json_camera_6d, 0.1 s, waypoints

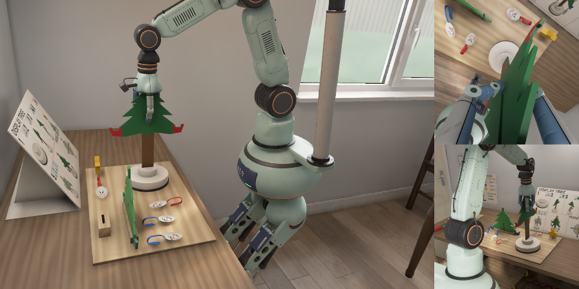R -228 -89 1055, -8 91 41, -36 -41 84, 1, tips 0 -12 146, 5 4 146, -5 4 145. Base. Camera 1372, 9 -92 -39
{"arm": {"position": [-0.228, -0.089, 1.055], "rotation": [-0.928, 0.079, -0.364, -0.363, -0.409, 0.837], "gripper": 0.001, "thumb": [0.000, -0.012, 0.146], "index": [0.005, 0.004, 0.146], "middle": [-0.005, 0.004, 0.145]}, "base": [0.000, 0.000, 0.000]}

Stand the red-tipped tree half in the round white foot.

{"arm": {"position": [-0.229, -0.075, 1.061], "rotation": [-0.928, 0.081, -0.363, -0.364, -0.402, 0.840], "gripper": 0.017, "thumb": [0.000, 0.009, 0.134], "index": [-0.018, -0.010, 0.126], "middle": [0.018, -0.010, 0.126]}, "base": [0.000, 0.001, 0.000]}
